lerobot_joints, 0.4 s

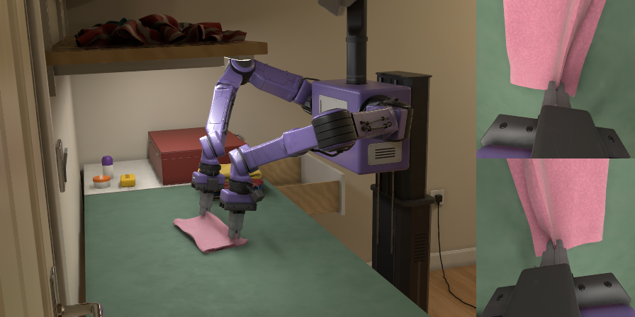R joints 120 17 37 101 -60 -47 -19, 520 -109 813, 17 2 -98, 98 12 17, 4. L joints 98 38 65 108 -78 -79 12, 492 125 814, 17 2 -98, -98 -12 -18, 4. Torso joints 703. Base. Camera 920 1683 1398, -27 -94 -22, -96 28 -4
{"right_j1.pos": 119.9, "right_j2.pos": 17.1, "right_j3.pos": 36.6, "right_j4.pos": 100.6, "right_j5.pos": -59.9, "right_j6.pos": -47.4, "right_j7.pos": -18.8, "right_grip.pos": 5, "left_j1.pos": 97.8, "left_j2.pos": 37.7, "left_j3.pos": 65.2, "left_j4.pos": 107.9, "left_j5.pos": -78.4, "left_j6.pos": -79.0, "left_j7.pos": 12.3, "left_grip.pos": 4, "t1.pos": 702.7, "forward.pos": 0.0, "left.pos": 0.0, "turn_left.pos": 0.0}

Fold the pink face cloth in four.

{"right_j1.pos": 117.8, "right_j2.pos": 16.7, "right_j3.pos": 37.2, "right_j4.pos": 98.1, "right_j5.pos": -57.0, "right_j6.pos": -49.7, "right_j7.pos": -20.9, "right_grip.pos": 0, "left_j1.pos": 96.6, "left_j2.pos": 36.9, "left_j3.pos": 65.3, "left_j4.pos": 105.3, "left_j5.pos": -75.9, "left_j6.pos": -78.8, "left_j7.pos": 9.7, "left_grip.pos": 0, "t1.pos": 702.7, "forward.pos": 0.0, "left.pos": 0.0, "turn_left.pos": 0.0}
